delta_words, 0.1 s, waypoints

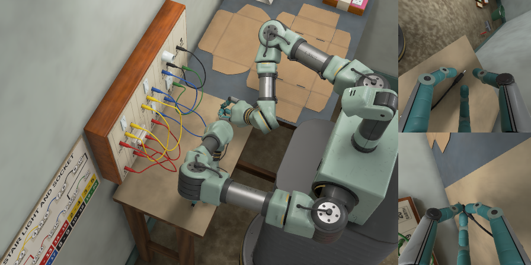R 90 1597 997, -54 63 56, -2 65 -76, 7, tips 0 -13 147, 11 4 144, -10 3 144. L -9 1617 663, -29 70 -65, -28 -72 -64, 36, tips 0 26 147, 23 -13 147, -22 -13 147. Base. Camera 1660, 0 87 49, 100 0 0

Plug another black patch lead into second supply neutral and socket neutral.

R cw 1 close 7t500500500i490499495m510499495 L left 5 down 9 near 1 cw 1 close 14t500494500i493504499m506504500 B500500500
